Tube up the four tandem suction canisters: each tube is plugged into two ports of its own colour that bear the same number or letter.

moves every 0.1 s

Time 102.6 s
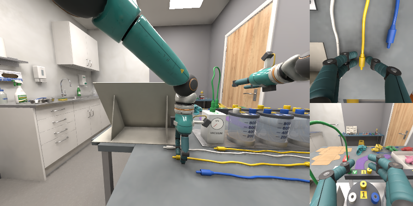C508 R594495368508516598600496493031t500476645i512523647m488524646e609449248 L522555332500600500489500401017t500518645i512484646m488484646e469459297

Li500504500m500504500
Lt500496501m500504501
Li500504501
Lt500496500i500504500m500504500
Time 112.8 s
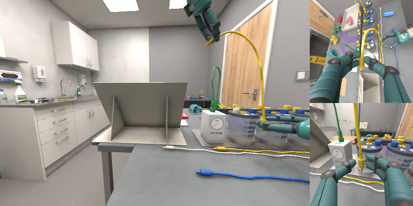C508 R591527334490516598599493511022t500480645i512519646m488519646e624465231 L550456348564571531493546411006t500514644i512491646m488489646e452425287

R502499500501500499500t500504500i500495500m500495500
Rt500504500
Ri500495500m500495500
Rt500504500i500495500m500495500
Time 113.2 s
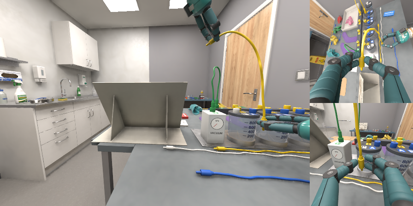C508 R591527334490515598599493511014t500484645i512515647m488514647e624465230 L550456348564571531493546411006t500514644i512491646m488489646e452425287

Rt500504500i500495500m500495500
Rt500499500i500495500m500495500
Rt500504499i500497499m500496499
Rt500516493i500489495m500489495
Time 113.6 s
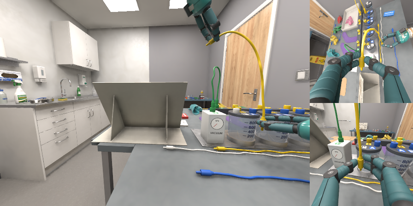C508 R591527334490515598599493511010t500484646i512512647m488511647e624465230 L550456348564571531493546411006t500514644i512491646m488489646e452425287

Rt500526486i500483491m500482490
Rt500528484i500480490m500479489
Ri500479490m500478489
Ri500479489
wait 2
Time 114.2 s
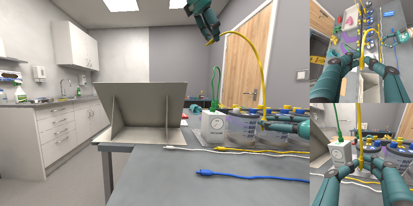C508 R591527334490515598599493511006t500487644i512511646m488511646e624465230 L550456348564571531493546411006t500514644i512491646m488489646e452425287

L500501500499501498500
R500498501 L501503500498501496500
R500496502500501500500 L501507500495502492500
R500494502 L502510499492502488500
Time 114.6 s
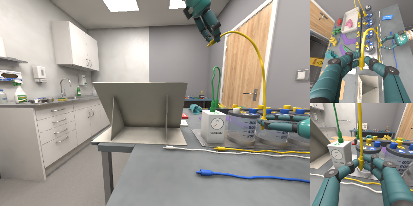C508 R591526334491515598599493510006t500487644i512511646m488511646e624465230 L550457347568567528494543410006t500514644i512491646m488489646e450427289

R499493503500501500500 L503513500490501485500
R500490504 L504515499489499482500e480520514
R500489504500501500500 L505517498487496480500
R500488504501501500500 L505518497486494481500
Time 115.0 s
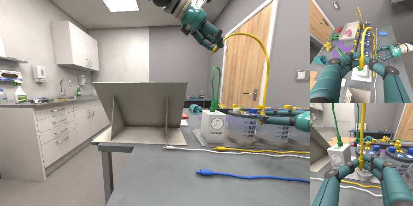C508 R591522336492515599599493509006t500487644i512511646m488511646e624463230 L552463347584551519506527404006t500514644i512491646m488489646e441436295

R500488505501501500500 L506520497487490483500
R500486507 L507521497488487486500
R502483509501502500500 L508520495492486490500
R503482511501502499500 L509520494497487493500
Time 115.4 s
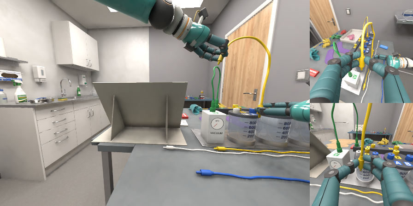C508 R592516339494514599599493507006t500487644i512511646m488511646e624460230 L556472345589537527526507404006t500514644i512491646m488489646e438438296

R503481515501501499500 L508522493500492490500
R503482519501501500500 L507525493501496485500
R500485521 L504526494501495483500
R499487522501501500500 L502523492501493483500
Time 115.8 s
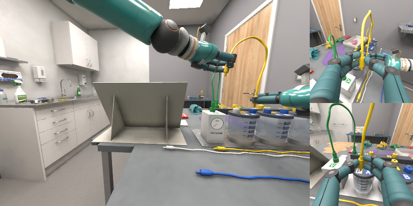C508 R593508346496513599600492505006t500487644i512511646m488511646e621457233 L559482343591519536537501407006t500514644i512491646m488489646e440443298

R499488520 L501521490502490485500e508523508
R499490519 L502522490503488488500
R498490519 L501522491505485492500
R499491519500501500500 L501521492506484494500
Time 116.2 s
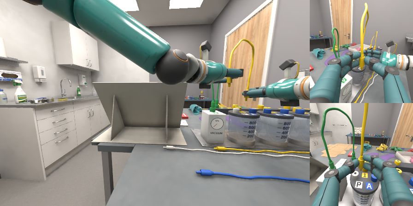C508 R592503355496512599600492505006t500487644i512511646m488511646e618456238 L559491339585501552552497415006t500514644i512491646m488489646e447451301

R499492516 L501517493506485497500
R499494513 L501514494505486499500
R500495508 L501508496504490500500
R500497505 L500505498502494500500
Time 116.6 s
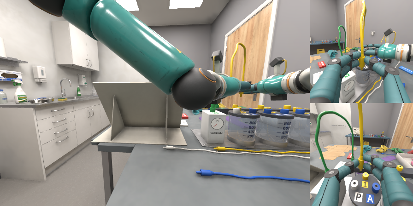C508 R592500361497512599600492504006t500487644i512511646m488511646e615456242 L559497336573494568568501426006t500514644i512491646m488489646e457456300

R499499502501500500500 L500502500501497500500
hold
hold
hold
hold
